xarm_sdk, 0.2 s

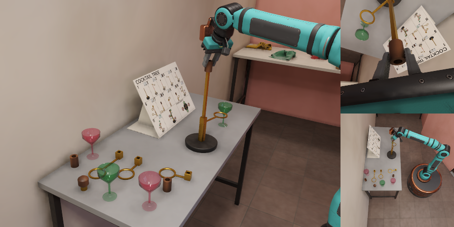R 698 1 391, 45 -12 -88, 26 96 0, 31. Camera -118 902 707, 69 -59 -42, -64 -77 4
arm.set_servo_cartesian([697.6, 0.8, 390.6, -179.9, 27.9, 164.8])
arm.set_gripper_position(241)

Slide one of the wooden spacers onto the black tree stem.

arm.set_servo_cartesian([697.7, 1.1, 366.4, -179.9, 28.0, 164.8])
arm.set_gripper_position(219)
